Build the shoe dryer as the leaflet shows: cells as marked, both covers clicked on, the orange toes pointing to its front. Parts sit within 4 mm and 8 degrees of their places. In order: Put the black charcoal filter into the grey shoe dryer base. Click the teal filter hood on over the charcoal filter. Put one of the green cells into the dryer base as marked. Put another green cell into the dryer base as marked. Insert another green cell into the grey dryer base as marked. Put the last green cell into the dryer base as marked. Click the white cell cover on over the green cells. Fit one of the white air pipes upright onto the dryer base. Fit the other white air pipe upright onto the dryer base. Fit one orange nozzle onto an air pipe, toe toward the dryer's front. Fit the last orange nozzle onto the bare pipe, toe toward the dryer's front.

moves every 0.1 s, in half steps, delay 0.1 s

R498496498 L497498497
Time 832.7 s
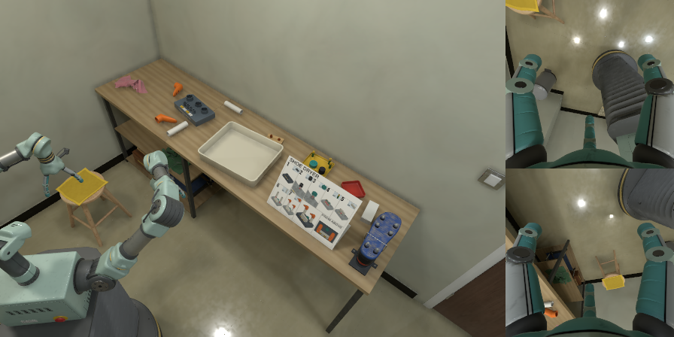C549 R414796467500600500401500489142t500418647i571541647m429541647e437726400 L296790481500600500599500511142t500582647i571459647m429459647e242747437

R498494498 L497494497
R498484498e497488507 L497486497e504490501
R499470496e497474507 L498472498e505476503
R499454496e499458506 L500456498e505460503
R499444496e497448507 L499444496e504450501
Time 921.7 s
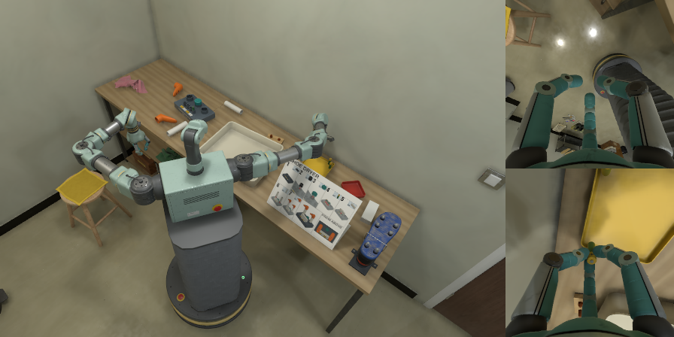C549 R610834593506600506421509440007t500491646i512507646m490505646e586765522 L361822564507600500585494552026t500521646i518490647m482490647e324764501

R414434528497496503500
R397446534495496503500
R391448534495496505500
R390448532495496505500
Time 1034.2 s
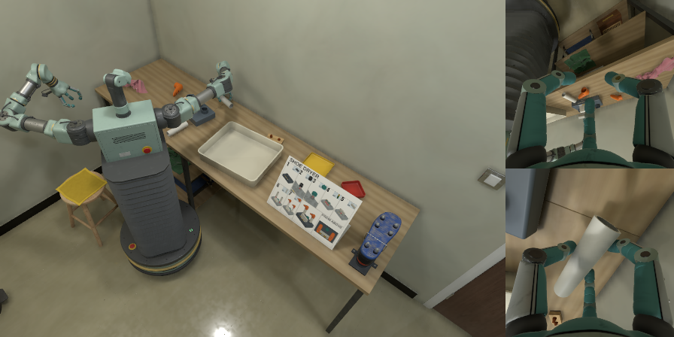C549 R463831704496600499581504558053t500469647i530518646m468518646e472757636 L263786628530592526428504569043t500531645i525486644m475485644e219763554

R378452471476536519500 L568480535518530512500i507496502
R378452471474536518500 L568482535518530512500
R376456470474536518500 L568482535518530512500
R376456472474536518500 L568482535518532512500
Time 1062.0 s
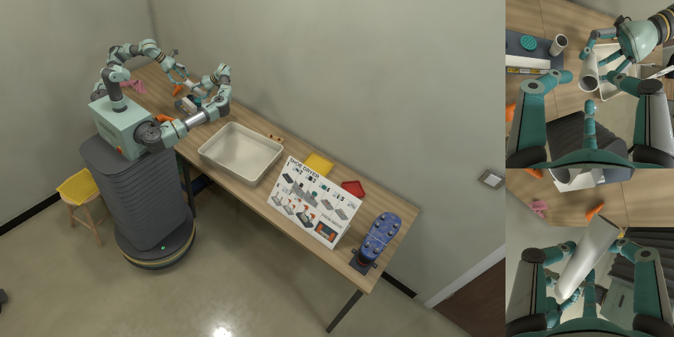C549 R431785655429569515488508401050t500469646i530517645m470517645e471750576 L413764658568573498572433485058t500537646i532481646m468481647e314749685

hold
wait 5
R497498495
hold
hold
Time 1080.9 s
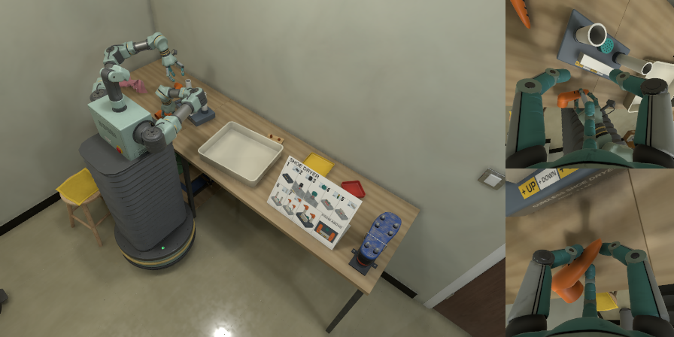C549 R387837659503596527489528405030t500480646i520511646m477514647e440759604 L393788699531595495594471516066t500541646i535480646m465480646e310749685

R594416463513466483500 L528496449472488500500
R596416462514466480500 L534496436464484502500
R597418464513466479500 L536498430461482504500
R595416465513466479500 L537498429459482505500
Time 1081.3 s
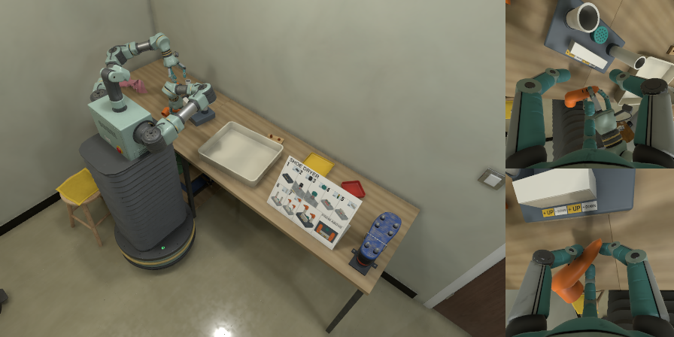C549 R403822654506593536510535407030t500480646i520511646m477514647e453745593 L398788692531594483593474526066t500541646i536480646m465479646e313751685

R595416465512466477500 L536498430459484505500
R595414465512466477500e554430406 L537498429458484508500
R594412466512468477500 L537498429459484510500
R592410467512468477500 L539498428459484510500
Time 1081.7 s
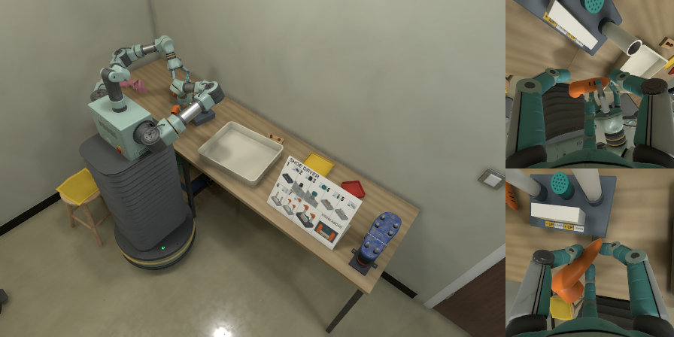C549 R422806648511588546537540416030t500480646i520511646m477514647e466730574 L405788678530587461590488542066t500541646i536480646m465479646e322755686

R591410465511470475500 L537500429460486512500
R590410468512470472500 L537500429460486512500
R587412470510472473500 L537500429460486514500
R581418471509474476500 L539498428460488514500
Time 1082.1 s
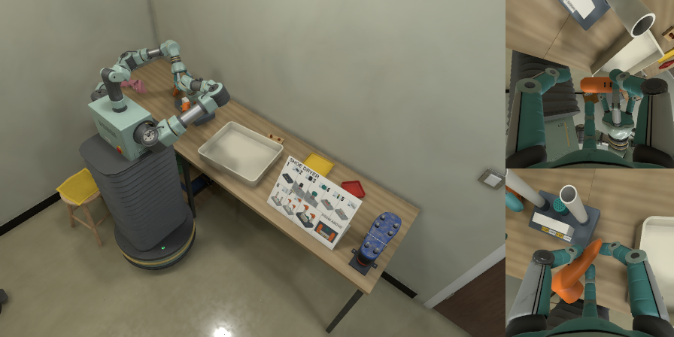C549 R436792644514583554555538426030t500480646i520511646m477514647e471723560 L411788667528579446587504550066t500541646i536480646m465479646e327760685

R566434475508480482500 L539500428459488517500
R552452481505486485500 L539500428460490519500
R531472489502492492500 L537502429460490519500
L538502431462492518500
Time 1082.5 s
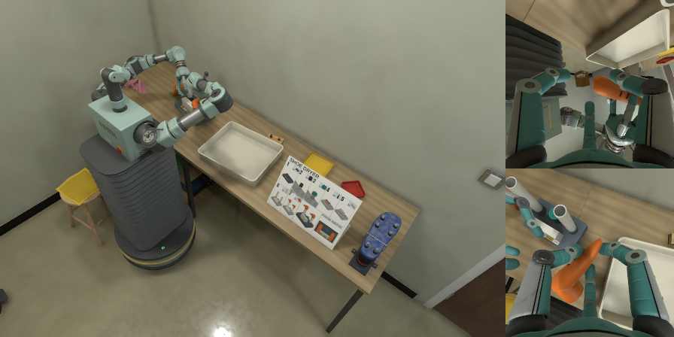C549 R449780639517578560569534436030t500480646i520511646m477514647e474719544 L419788653525565428580528553066t500541646i536480646m465479646e337768683

L535502433463492519500
L534500436465494520500
L527500447472496516500
L521500460479498512500
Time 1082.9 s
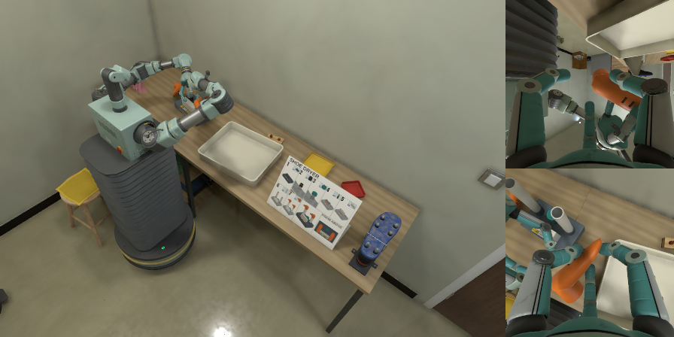C549 R450779639517578560570533437030t500480646i520511646m477514647e475719544 L425788641521550416574548548066t500541646i536480646m465479646e345775680

L509498476
L503498489
L500498496498500501500
hold
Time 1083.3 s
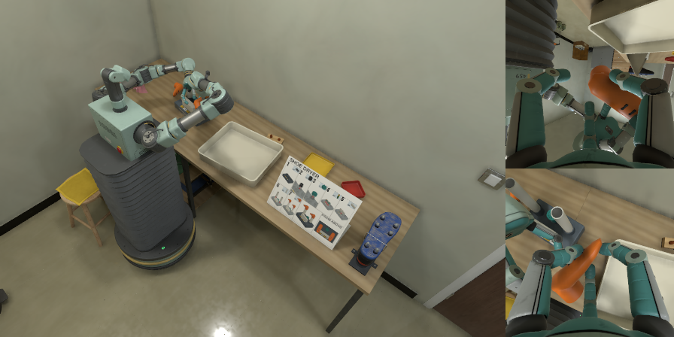C549 R451779639517578560570533437030t500480646i520511646m477514647e475719544 L427788637520545413571554545066t500541646i536480646m465479646e347776679

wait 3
R496498498
hold
hold
R497498499
hold
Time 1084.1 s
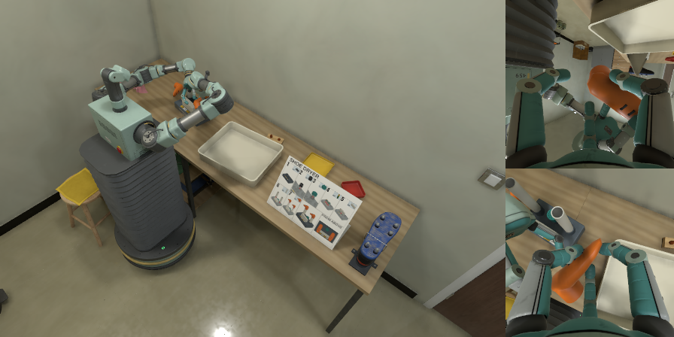C549 R450779639517578560570533437030t500480646i520511646m477514647e475719544 L428788637520545413571555544066t500541646i536480646m465479646e347776679

hold
L510504482502498496500
L523512468504496495500
L530516459504496495500
L529512462
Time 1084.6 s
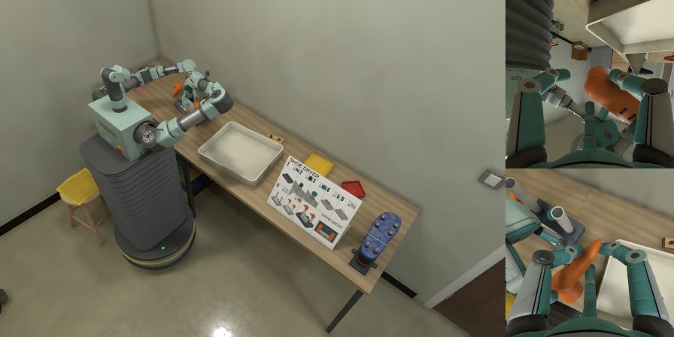C549 R450779639517578560570533437030t500480646i520511646m477514647e475719544 L431790634522546414572552546066t500541646i536480646m465479646e349778678

L526508469502498499500
L520504474
L511502484
hold
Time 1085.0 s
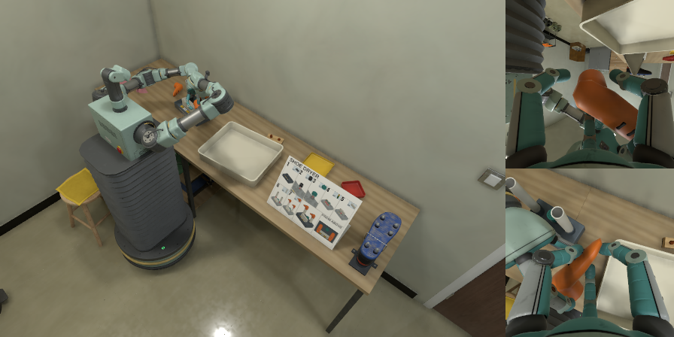C549 R450779639517578560570533437030t500480646i520511646m477514647e475719544 L435792629523546414571552547066t500541646i536480646m465479646e353779677

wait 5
L497496499
hold
hold
Lt500496500i496502500m504502500
L497498499
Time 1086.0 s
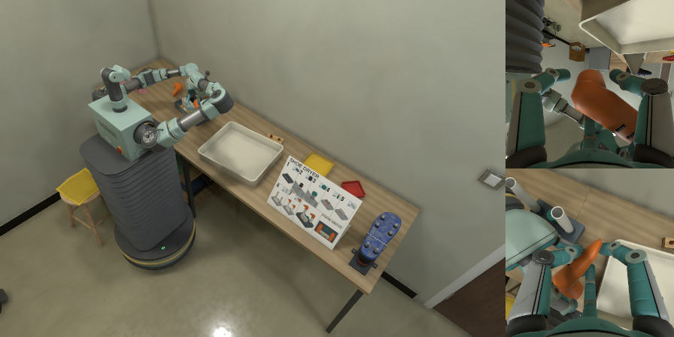C549 R450779639517578560570533437030t500480646i520511646m477514647e475719544 L435792629523546414571552547066t500541646i535480646m465479646e353779677

Lt500496500i496502500m504503500
Lt500496500i496502500m504503500
Lt500496500i496502500m504502500
Lt500496500i496502500m504502500
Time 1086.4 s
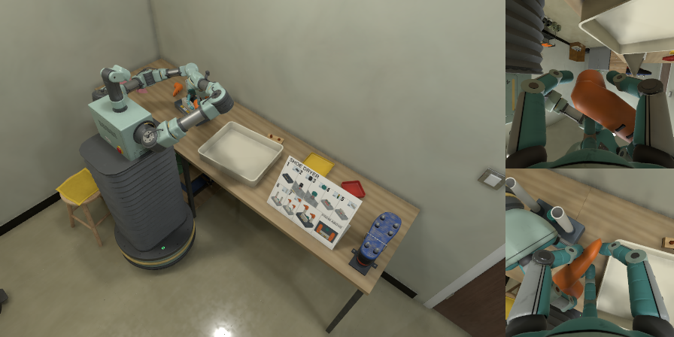C549 R450779639517578560570533437030t500480646i520511646m477514647e475719544 L435792629523546414571552547053t500535646i530483646m471483646e353779677

Lt500496500i496502500m504502500
Lt500496500i496502500m504502500
Lt500496500i496502500m504502500
Lt500496500i496502500m504502500
Lt500496499i495503498m506504498
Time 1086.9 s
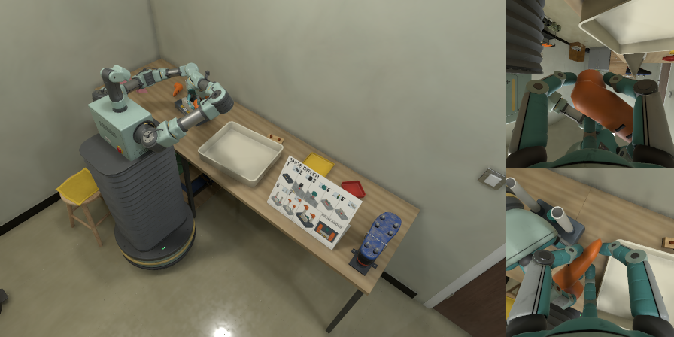C549 R450779639517578560570533437030t500480646i520511646m477514647e475719544 L435792629523546414571552547044t500530647i525485647m474485647e353779677

Lt500485494i481512491m520512491
Lt500474488i469518481m532519480
Lt500471486i466520477m535520477
hold
Lm533519478
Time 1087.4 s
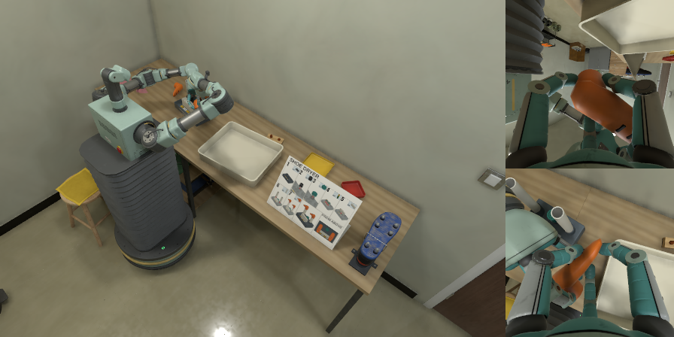C549 R450779639517578560570533437030t500480646i520511646m477514647e475719544 L435792629523546414571552547040t500529646i524486645m477486646e353779677

Li467520478
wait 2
Rt500501500i500500501m500499500
Rt500501500i499500500m501500500
Rt500499500i501500500m499501500
Rt500498499i502501499m497501499
Rt500496499i504501499m496502499
Rt500490500i507504500m493503500
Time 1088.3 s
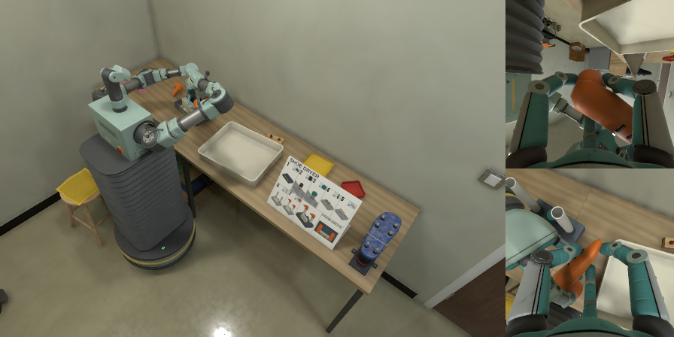C549 R450779639517578560570533437036t500477646i522513646m475515646e475719544 L435792629523546414571552547039t500529646i524486645m477486646e353779677

Ri506503500m496502500
Rm499500500
Ri501501500m501499500
hold
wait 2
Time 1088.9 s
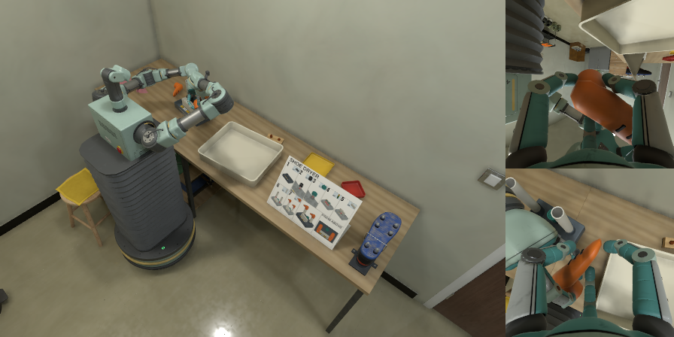C549 R450779639517578560570533437048t500468647i528516646m472516646e475719544 L435792629523546414571552547039t500529646i524486645m477486646e353779677

R496490493
R494478485
R491464473
R488452463
R487450461e491474466
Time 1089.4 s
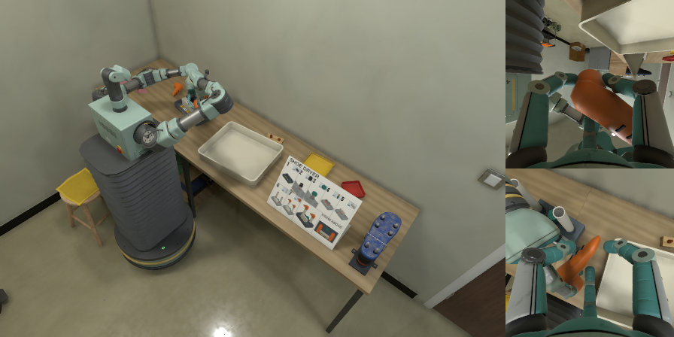C549 R450776637517578560570533437048t500468647i528516646m472516646e474717542 L435792629523546414571552547039t500529646i524486645m477486646e353779677

R487454466e491476468
R490468476e494484478
hold
hold
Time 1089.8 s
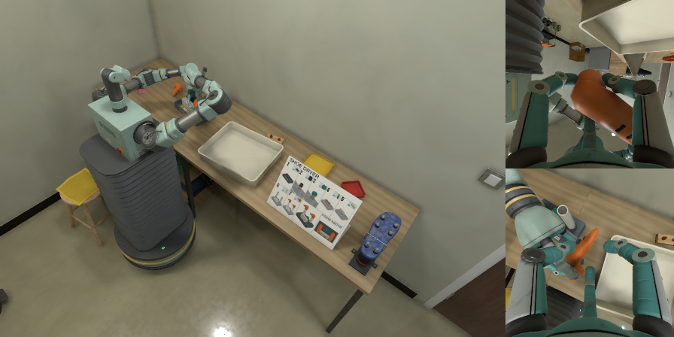C549 R448768631517578560570533437048t500468647i528516646m472516646e473712535 L435792629523546414571552547039t500529646i524486645m477486646e353779677

hold
hold
hold
R509498476493500504500 L493496509507504491500
R522502455487502510500 L489498520513510486500
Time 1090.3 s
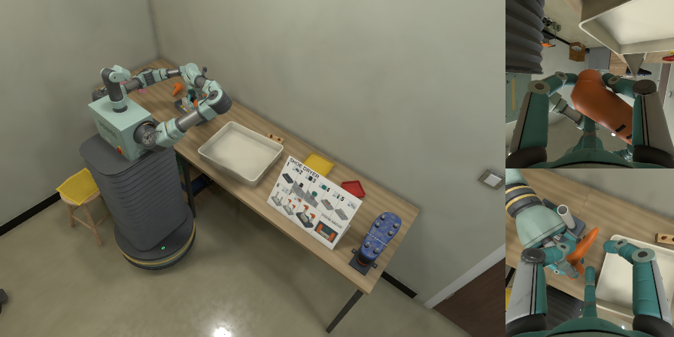C549 R448768631516578560570533437048t500468647i528516646m472516646e473712535 L435792629523546414571552547039t500529646i524486645m477486646e353779677

R538508431479504515500 L484498535520516479500t500472486m532520478
R547518417472506519500 L482498541525520476500
R554526410467506519500 L482496545528522472500
R555532412465506520500 L482496548528522472500
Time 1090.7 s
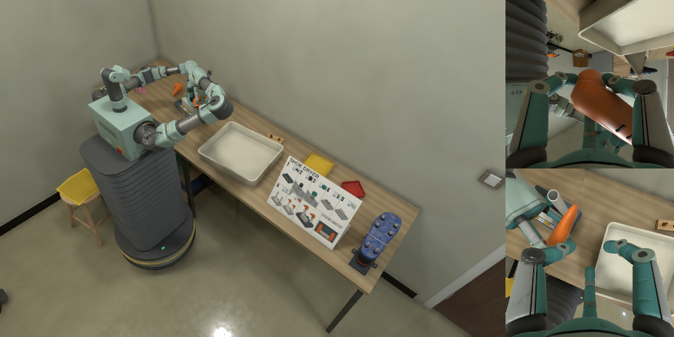C549 R453770621512585551567531432048t500468647i528516646m472516646e475715527 L433792634522552418580539546039t500529646i524486645m477486646e351776678

R555538417467506519500 L481498551528524472500
R555542419467508519500 L480498549528524472500
R553546425466508517500e511522475 L480496549526526473500
R550548431468506516500e508518486 L480498549527528475500
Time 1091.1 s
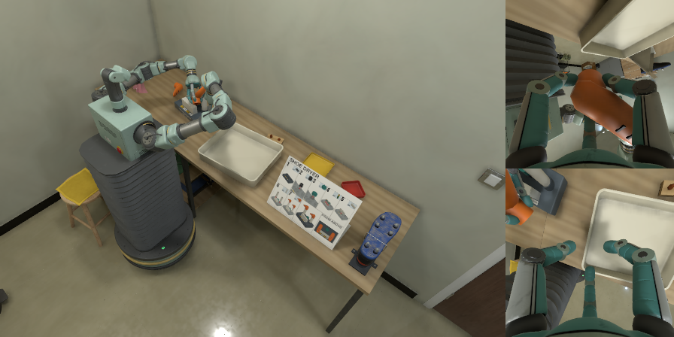C549 R465778604501595530560524423048t500468647i528516646m472516646e479721517 L430792644520563425592515537039t500529646i524486645m477486646e349768680

R539544447473506513500 L480496549527528475500
R525536464480504509500 L480498549528528477500
R510520482 L480496549526530478500
R502508492 L480498549526532478500
